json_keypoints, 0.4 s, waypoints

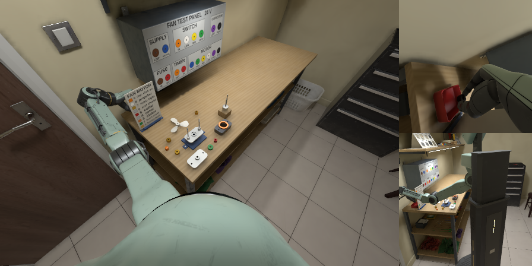R 716 406 80, 12 -46 -88, 98 -5 17, 6, tips 20 38 148, 21 74 150, 8 54 76, -13 51 68. Base. Head 5 52. Camera 105 7 678, 61 5 -79, 9 -100 0
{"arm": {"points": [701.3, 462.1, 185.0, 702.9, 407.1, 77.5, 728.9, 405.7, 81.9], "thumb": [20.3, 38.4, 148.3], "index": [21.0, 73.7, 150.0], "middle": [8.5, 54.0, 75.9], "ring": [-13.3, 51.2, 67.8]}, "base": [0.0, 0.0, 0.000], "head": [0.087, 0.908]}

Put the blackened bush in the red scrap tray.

{"arm": {"points": [724.5, 446.3, 180.2, 724.9, 394.2, 71.6, 744.5, 392.0, 74.6], "thumb": [21.3, 48.7, 146.2], "index": [21.9, 63.9, 147.0], "middle": [8.4, 54.0, 76.3], "ring": [-13.3, 51.2, 68.4]}, "base": [-0.1, 0.0, 0.000], "head": [0.089, 0.908]}
